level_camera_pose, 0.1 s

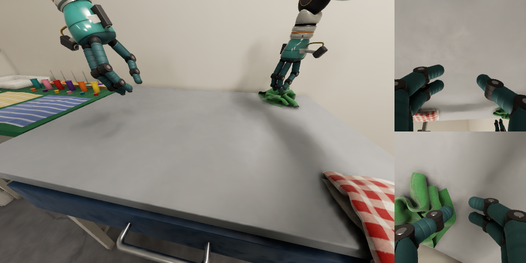R 315 138 498, 0 100 3, -88 2 -47, 20, tips 0 -18 144, 12 19 146, -12 19 146. L -165 82 335, 39 92 2, 16 -9 98, 43, tips 0 31 145, 12 -29 146, -12 -30 147. Base. Head -14 34. Camera 983, 0 56 83, 100 0 0
R579535375500600503412502453020t500500500i500500500m500500500 L459521334539592502516491598043t500500500i500500500m500500500 B500500500 E500500

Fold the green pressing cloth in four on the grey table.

R579538376500600502416501446026t500496501i500502501m500502501
